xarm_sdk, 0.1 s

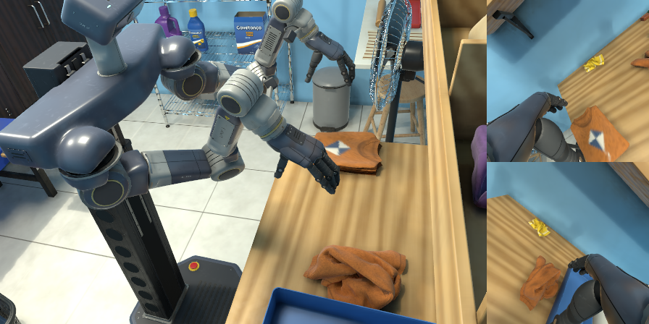R 490 -68 325, 0 0 -100, 100 0 0, 96, tips 15 -12 123, 21 106 124, 4 106 125, -13 107 122, -28 104 102. L 470 353 311, 0 0 -100, -100 0 0, 96, tips 15 12 123, 21 -106 124, 4 -106 125, -13 -107 122, -28 -104 102. Base. Camera 630 -681 922, -31 69 -65, 94 31 -12
right.set_servo_cartesian([489.5, -68.4, 324.6, -179.8, 0.3, 90.0])
right.set_gripper_position(850)
right.move_thumb(14.9, -11.9, 123.1)
right.move_index(21.1, 105.6, 124.2)
right.move_middle(3.9, 106.2, 125.3)
right.move_ring(-12.6, 106.7, 121.6)
right.move_little(-28.2, 104.3, 102.2)
left.set_servo_cartesian([469.5, 353.1, 310.8, 179.8, -0.3, -90.0])
left.set_gripper_position(850)
left.move_thumb(15.1, 12.0, 123.1)
left.move_index(21.1, -105.7, 124.2)
left.move_middle(4.0, -106.2, 125.3)
left.move_ring(-12.5, -106.9, 121.5)
left.move_little(-28.1, -104.4, 102.2)
base.move(0.0, 0.0, 0.0)

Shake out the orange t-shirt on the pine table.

right.set_servo_cartesian([488.5, -70.3, 325.0, -179.9, 0.2, 90.0])
left.set_servo_cartesian([468.5, 351.1, 311.7, 179.9, -0.2, -90.0])
base.move(12.1, 29.2, 0.5)
